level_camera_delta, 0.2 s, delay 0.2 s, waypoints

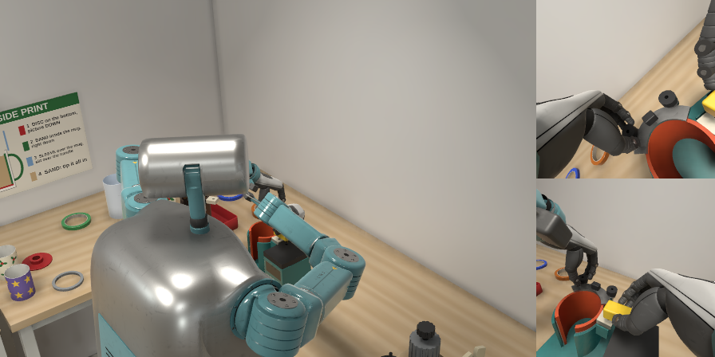R -8 986 1538, -26 87 43, 81 -5 59, 18, tips 15 29 124, 21 62 125, 4 62 125. L -40 1010 1681, 0 100 0, -81 -1 -58, 22, tips 15 -27 125, 24 -63 126, 6 -65 126. Base. Camera 1172, -2 47 88, 100 5 0

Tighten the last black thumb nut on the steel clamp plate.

R500499499500500500485t501521493i500488496m500492497 L499500500500574500483t501477493i498511496m500510496 B500500500
